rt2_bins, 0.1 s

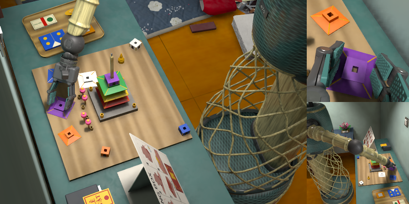R 868 -77 52, 35 59 -73, 86 -51 0, 58. Camera 821 884 1478, -18 -52 -83, -97 22 7

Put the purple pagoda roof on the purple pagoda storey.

0 128 128 128 128 128 128 172
